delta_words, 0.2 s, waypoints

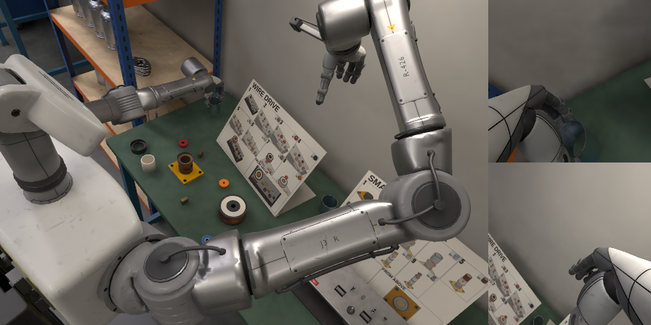R 248 482 668, 0 100 0, 63 0 77, 104, tips 9 -10 133, 25 112 135, 7 113 135, -11 113 131. L -38 976 1177, 0 100 0, -60 0 -80, 48, tips 13 -16 134, 26 -80 135, 7 -80 135, -11 -44 66. Base. Camera 1048, 7 75 65, 100 -9 0

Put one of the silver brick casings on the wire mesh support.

R left 2 up 1 tipaway 0 L left 9 up 34 near 25 tipleft 1 close 14t501482497i499510498m500510497r500499497 B500500500
